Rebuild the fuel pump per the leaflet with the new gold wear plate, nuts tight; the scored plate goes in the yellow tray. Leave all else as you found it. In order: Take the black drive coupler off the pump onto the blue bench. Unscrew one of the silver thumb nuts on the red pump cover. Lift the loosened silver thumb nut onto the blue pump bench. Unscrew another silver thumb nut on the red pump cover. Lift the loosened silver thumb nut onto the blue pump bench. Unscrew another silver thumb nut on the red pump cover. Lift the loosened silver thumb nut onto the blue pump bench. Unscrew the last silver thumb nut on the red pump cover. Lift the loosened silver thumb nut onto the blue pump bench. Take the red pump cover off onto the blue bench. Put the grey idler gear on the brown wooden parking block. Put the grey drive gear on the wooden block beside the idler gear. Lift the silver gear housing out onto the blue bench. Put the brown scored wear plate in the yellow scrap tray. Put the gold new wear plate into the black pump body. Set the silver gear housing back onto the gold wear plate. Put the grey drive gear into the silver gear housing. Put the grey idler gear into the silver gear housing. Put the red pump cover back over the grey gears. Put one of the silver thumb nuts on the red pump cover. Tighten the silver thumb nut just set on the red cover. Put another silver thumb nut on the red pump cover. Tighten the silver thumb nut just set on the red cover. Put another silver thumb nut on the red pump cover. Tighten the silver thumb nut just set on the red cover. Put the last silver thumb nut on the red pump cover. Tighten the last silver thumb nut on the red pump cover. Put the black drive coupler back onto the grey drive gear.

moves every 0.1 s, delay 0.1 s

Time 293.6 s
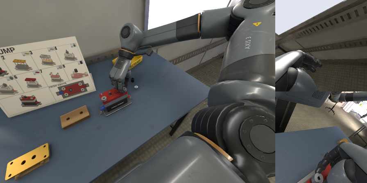C548 R482589333500600500458500409005t515531623i525561624m506544572r487540564e567520328 L343571211500600499598500478096t517513622i529394623m506393625r482393621e410578148

R499499498500441499500t506523492m500500497r500500497e453496510
R500499498501440499500t507522492i498477490m500500497r500500497
R500499498501441500500t507521493i498478491m500500497
R501499498501441500500t506520494i498480492m500500497r500501497e471491499
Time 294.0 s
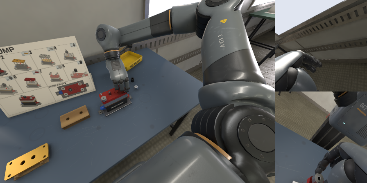C548 R482588332500600500543500410005t514531623i525560624m506544568r487540560e548519333 L343571211500600499598500478096t517513622i529394623m506393625r482393621e409578148

R502499499501441500500t505519494i498481492m500500497
R502500499501441500500t505517495i499482493e484482491
R502500499501441500500t505515495i499485494m500501498r500501499e492478488
R502499500501441500500t505514496i499486495
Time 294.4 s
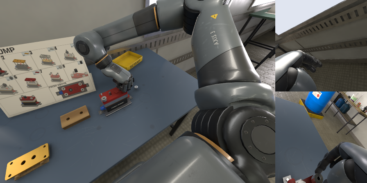C548 R483588332499600499597501477006t516530623i525560625m506544564r487541557e539514331 L343571211500600499598500478096t517513622i529394623m506393625r482393621e410578148

R502500501501440500500t504514496r500502499e513485491
R502500501501440500500t503517495i499483493
R502500501501441500500t503519494i499481492
R501500502500441501500t503520494
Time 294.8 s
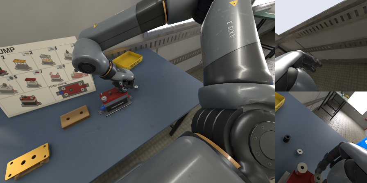C548 R484588333500600499579501561007t517529623i525561625m506545563r486543556e544508327 L343571211500600499598499478096t517513622i529394623m506393625r482393621e410578148

R501500502500440501500i498480492
R501500501500440501500t504521493
R501500501500442501500
R500500501500444501500t504520494
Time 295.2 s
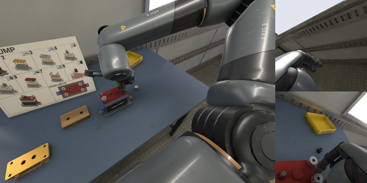C548 R484588333501600499503501600007t517530623i525561625m506545563r486543556e566511324 L343571211500600499598499478096t517513622i529394623m506393625r482393621e410578148

R500500501500447501500t504519494i499481492
R500500500500451502500
R500500500500464502500t502509498i499490497
R500500501500482502500t500499500i500499500
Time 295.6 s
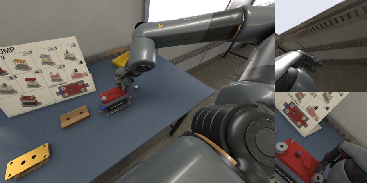C548 R483588334502600499432502573007t517530623i525561625m506545563r486543556e587521315 L343571211500600499598499478096t517513622i529394623m506393625r482393621e410578148

Ri500501500
R501500500t499499500i500501500
Rt500498500i500502500
Rt500497500i500502500
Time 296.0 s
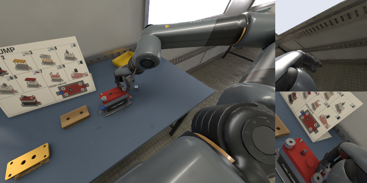C548 R483588334500600500421500561010t517528623i525563625m506545563r486543556e590523313 L343571211500600499598500478096t517513622i529394623m506393625r482393621e410578148

Rt500495500i500505499m500499504r500498504
Rt500497500m500498507r500497506
Rm500499508r500498507
R500497500500501500500i500501500m500500507r500499506
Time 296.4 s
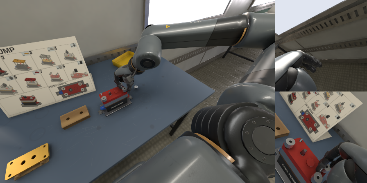C548 R483588334500600500421500561015t517524623i525567625m506544567r487541559e590523313 L343571211500600499598500478096t517513622i529394623m506393625r482393621e410578148

R500492500500503500500m500500505r500500505
R500492500500513500500m500500503
R501496499500527500500e484486507
R501498499500540499500
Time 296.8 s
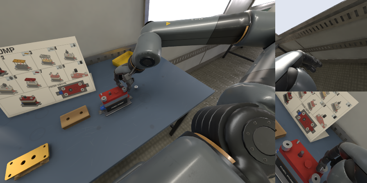C548 R483586334500600499427500568016t517524623i525568624m506544574r487540566e589523313 L343571211500600499598500478096t517513622i529394623m506393625r482393621e409578148

R501497499500550499500
R500498499500556499500
R500498499501559499500e435473521
R500499498501559499500
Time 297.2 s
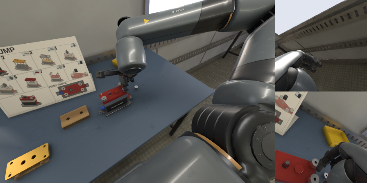C548 R484585334499600498488502599016t517524623i525568624m506544574r487540566e573513321 L343571211500600499598500478096t517513622i529394623m506393625r482393621e410578148

R500499498501560499500
R499500498500560499500e447496510
R499501498500559499500e456498506
R498501498500559499500e466498502
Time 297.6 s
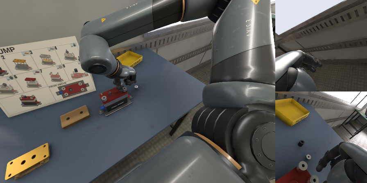C548 R484585333499600499569501572016t517524623i525568624m506544574r487540567e549507327 L343571211500600499598500478096t517513622i529394623m506393625r482393621e410578148

R498500498499559499500
R498499500499559499500e488508505
R499500501500559500500
R498501501500559500500
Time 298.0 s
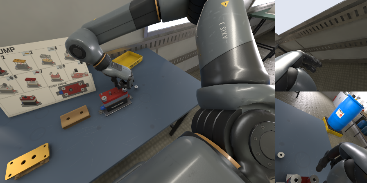C548 R483585332500600500600500492016t517524623i525568624m506544574r487540567e538509328 L343571211500600499598500478096t517513622i529394623m506393625r482393621e410578148

R498501501499559500500
R499500501499559501500
R499500501500559501500
R500500502500559501500
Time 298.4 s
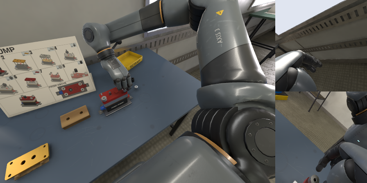C548 R482585332501600500557500418016t517524623i525568624m506544574r487540567e544514331 L343571211500600499598499478096t517513622i529394623m506393625r482393621e410578148

R500500502500559501500e544504492
R500501502500559501500
R500502502500560501500
R501505502500557501500e551513481
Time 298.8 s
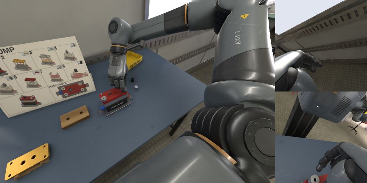C548 R482585333502600501473501404016t517524623i525568624m506544574r487540567e562516328 L343571211500600499598499478096t517513622i529394623m506393625r482393621e410578148

R501508501500550501500
R500508501500537502500t500505500i500497500
R500505501500519502500
Ri500497500
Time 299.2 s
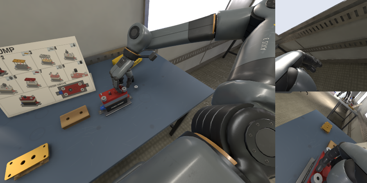C548 R482588334501600499415501447015t517524623i525568625m506544574r487540567e579520321 L343571211500600499598500478096t517513622i529394623m506393625r482393621e409578148

R500501500500501500500t500504500i500497500
R500500500t500499500i500497500
Ri500496500
R500500499501491500500t501503499i500498499
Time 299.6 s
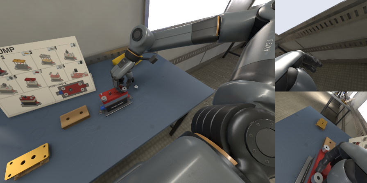C548 R482588334501600499413500451009t517528624i525564625m506544574r487540567e581520320 L343571211500600499598500478096t517513622i529394623m506393625r482393621e409578148

R499500499501474500500t501514496i499489496m500500498r500500498
R499500500500458500500t502519495i499484494m500500497r500500497
R499500499499448500500t501515496i499488496
R498500498499443500500t502516496i499485495m500500497r500500497e451496521
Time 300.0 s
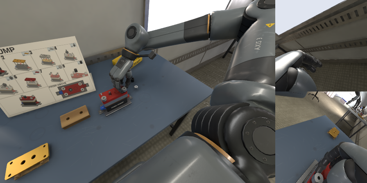C548 R482588334501600500435501424006t517530623i525562624m506544573r487541565e573520325 L343571211500600499598500478096t517513622i529394623m506393625r482393621e409578148

R499500498500440500500t503518494i499483493m500500497r500500497
R499499498500440500500t503521493i498481492m500500497
R500500497500440500500t503523492i498479491m500500497r500500497e456496508
R501500497501440500500m500500497
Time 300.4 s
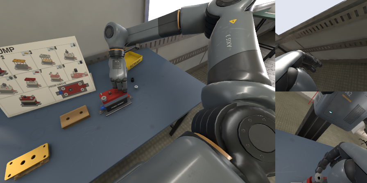C548 R482588333500600500515500401005t516531623i525562624m506544569r487541561e554519332 L343571211500600499598500478096t517513622i529394623m506393625r482393621e409578148

R501499498501441499500m500500497r500501497
R501499498501440499500t505523491m500500497e475491497
R502499498500440499500
R502499498500440500500m500501498r500501498e491479489
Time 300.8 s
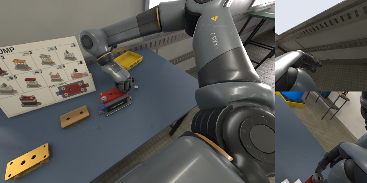C548 R483588332499600500586501450005t515531623i525561624m506544566r487541558e541516332 L343571211500600499598500478096t517513622i529394623m506393625r482393621e410578148

R503499499501441500500e499476486
R503499499501440500500
R503499500501440500500e522488492
R503499501500440500500
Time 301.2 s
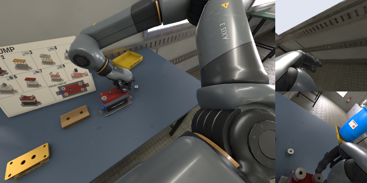C548 R483588332499600499594501535006t516531623i525561624m506545564r486542557e541509328 L343571211500600499598499478096t517513622i529394623m506393625r482393621e410578148

R503500501500441500500
R502500502500440500500
R502500502500440501500
R502500502500441501500
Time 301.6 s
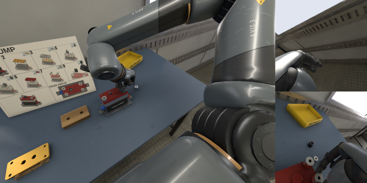C548 R484588333500600498532501595006t516531623i525561624m506545564r486542556e557508325 L343571211500600499598499478096t517513622i529394623m506393625r482393621e410578148

R501500502500443501500
R501500502500447501500
R500500501500450501500
R500500501500458502500t503515496i499486495
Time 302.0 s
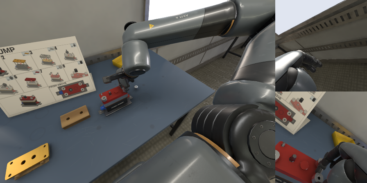C548 R483588334501600499451502587006t516531623i525561624m506545564r486542556e582518318 L343571211500600499598499478096t517513622i529394623m506393625r482393621e410578148

R501499502500476502500t501503499i500496499
Rt500499500i500501500
Rt499499500i500501500
Rt499498500i500501500
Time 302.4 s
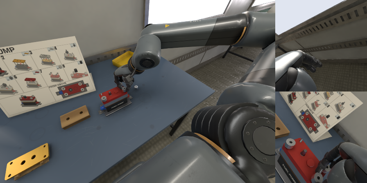C548 R483588334501600499421501562008t516530623i525563624m506545564r486542556e590523313 L343571211500600499598500478096t517513622i529394623m506393625r482393621e410578148

Rt500498500i500502500
Rt500497500i500503500
hold
R500499500t500497500m500500502r500499502
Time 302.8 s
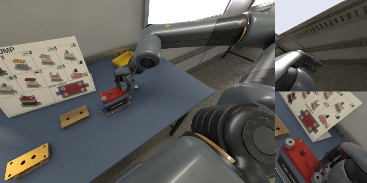C548 R483588334500600499421501562011t515527623i525565624m506545564r486542556e590523313 L343571211500600499598500478096t517513622i529394623m506393625r482393621e409578148

R500494500500502500500t501498500m500499505r500499505
R500491500500509500500i500501500m500500506r500498506
R501494499500523500500t501499501m500500506r500498506e489488505
R501497498500536500500i500502501m500500506r500499505e477480511
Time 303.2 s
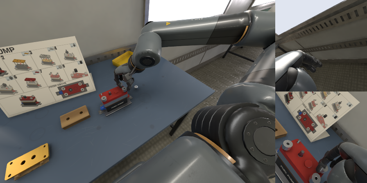C548 R483586334500600499425501566014t516525623i525567624m506544568r487541561e590523313 L343571211500600499598500478096t517513622i529394623m506393625r482393621e409578148

R500498499501548499500r500500504
R500498499501555499500m500500503
R500498499501557499500m500500502
R500499498500559499500e435477517
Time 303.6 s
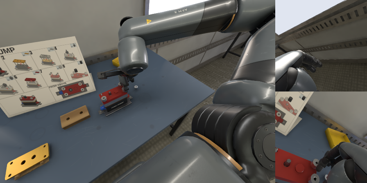C548 R484585334499600499481501598016t516524624i525569625m506544574r487540566e575513320 L343571211500600499598500478096t517513622i529394623m506393625r482393621e410578148

R500499498500560499500
R499499498501559499500
R499500498500559499500e455501509
R499501498499560499500e463498503
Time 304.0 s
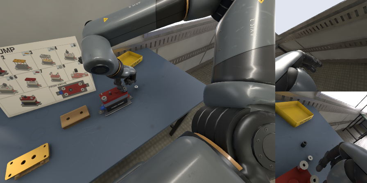C548 R484584333499600500564501577016t516524624i525569625m506544575r487540566e550507326 L343571211500600499598500478096t517513622i529394623m506393625r482393621e410578148

R498501499499559499500e472500501
R498500499500559499500
R498500500500559499500e494511507
R498500501500559500500
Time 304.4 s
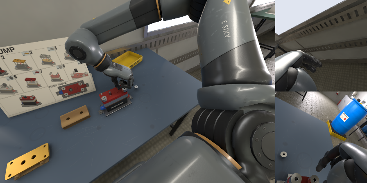C548 R483584332500600500600500499016t516524624i525569625m506544575r487540566e539508328 L343571211500600499598500478096t517513622i529394623m506393625r482393621e410578148

R499501501499559500500
R499501501499560501500
R499500502500560501500
R499500502500560501500
